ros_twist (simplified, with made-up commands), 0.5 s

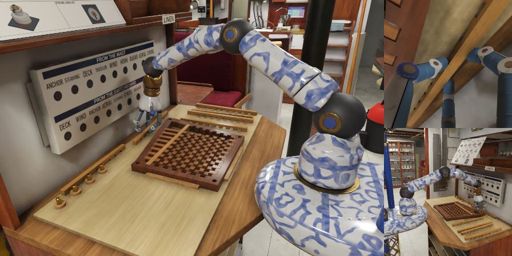R 689 -132 31, 18 1 -98, 98 8 18, 35, tips 0 -8 146, 30 18 146, -29 18 148. Base. Camera 143 677 487, 37 -83 -43, -92 -39 -2

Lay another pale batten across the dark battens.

twist: {linear: {x: -0.024, y: 0.016, z: 0.052}, angular: {x: 0.00, y: 0.00, z: -0.02}}
gripper: {position: 0.021}
thumb: {thumb_x: 0.000, thumb_y: 0.000, thumb_z: 0.000}
index: {index_x: 0.000, index_y: 0.000, index_z: 0.000}
middle: {middle_x: 0.000, middle_y: 0.000, middle_z: 0.000}
cmd_vel: {linear: {x: 0.000, y: 0.000}, angular: {z: 0.000}}
